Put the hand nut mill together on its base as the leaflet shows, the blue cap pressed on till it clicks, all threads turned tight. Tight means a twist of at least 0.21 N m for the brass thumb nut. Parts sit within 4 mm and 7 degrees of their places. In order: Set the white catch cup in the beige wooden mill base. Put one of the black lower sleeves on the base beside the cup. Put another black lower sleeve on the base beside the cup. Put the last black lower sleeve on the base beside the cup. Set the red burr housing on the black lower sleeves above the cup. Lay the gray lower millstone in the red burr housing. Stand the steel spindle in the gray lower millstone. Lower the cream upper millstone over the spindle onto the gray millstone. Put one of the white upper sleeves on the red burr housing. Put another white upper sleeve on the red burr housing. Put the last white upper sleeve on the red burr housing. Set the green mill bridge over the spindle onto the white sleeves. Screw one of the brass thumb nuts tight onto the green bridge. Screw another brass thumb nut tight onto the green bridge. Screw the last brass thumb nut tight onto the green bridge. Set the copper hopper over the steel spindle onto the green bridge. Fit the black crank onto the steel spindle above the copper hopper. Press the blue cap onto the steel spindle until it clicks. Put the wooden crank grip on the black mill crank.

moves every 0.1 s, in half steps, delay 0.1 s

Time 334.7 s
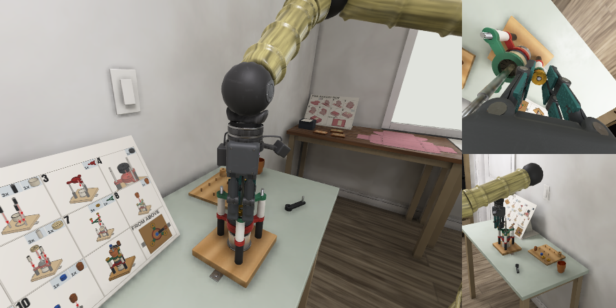C520 R509560345500600500475500403025e567441430

R500500498500548500500
R500500498500536500500
R500500498500534500500
R500500498500534500500e500496498
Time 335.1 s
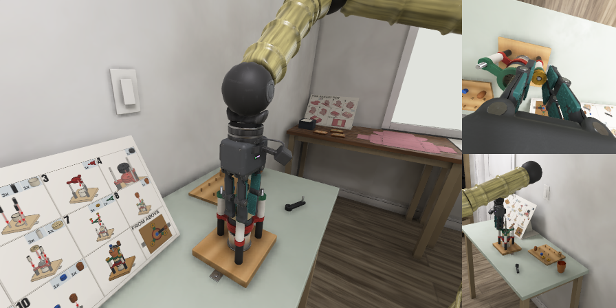C520 R509560345500600500436500423025e567438429

R500500498500536500500
R500500498500558500500e499488492
R500500498500586500500e499484488
R500500498500600500500
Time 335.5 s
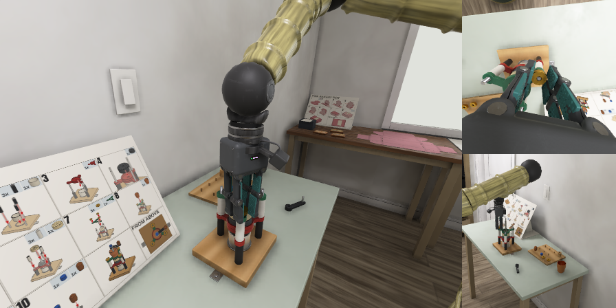C520 R509560345500600500414500448025e567437427

R500500498500600500500e498476480
R500500498502578500500
R500500498500550500500
R500500498500538500500e499494494
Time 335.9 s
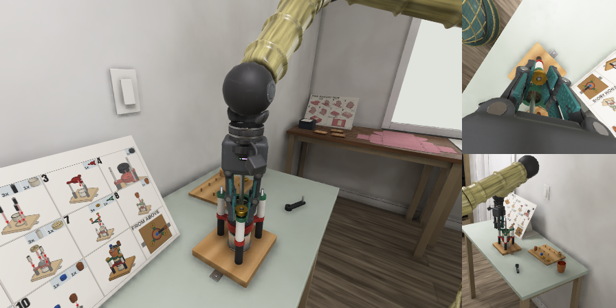C520 R509560345500600500401500515025e566432423

R500500498500534500500
R500500498500534500500
R500500498500538500500
R500500498500560500500e499486488
